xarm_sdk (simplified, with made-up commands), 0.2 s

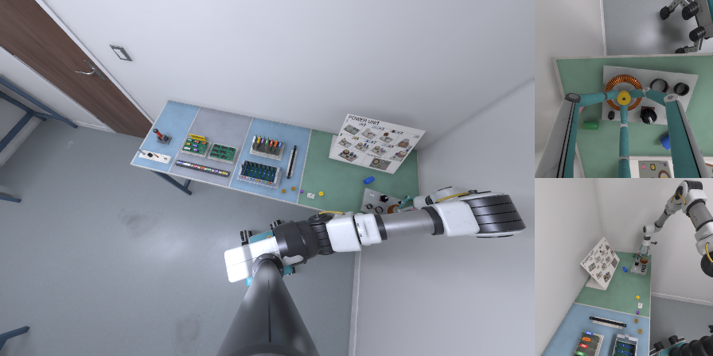R 12 -784 931, 0 1 -100, 88 48 0, 20, tips 0 -17 199, 15 8 199, -13 8 198. Base. Camera 31 -28 1926, 35 -9 -93, -27 -96 -1
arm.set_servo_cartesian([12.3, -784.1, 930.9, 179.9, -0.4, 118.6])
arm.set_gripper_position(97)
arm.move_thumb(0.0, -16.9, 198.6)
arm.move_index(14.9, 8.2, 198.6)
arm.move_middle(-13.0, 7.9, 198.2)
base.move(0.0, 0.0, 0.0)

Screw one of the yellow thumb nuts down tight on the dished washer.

arm.set_servo_cartesian([12.8, -784.7, 930.5, 180.0, -0.3, 86.8])
arm.set_gripper_position(26)
arm.move_thumb(0.0, -7.7, 196.0)
arm.move_index(1.0, 2.3, 193.7)
arm.move_middle(-1.6, -0.6, 193.8)
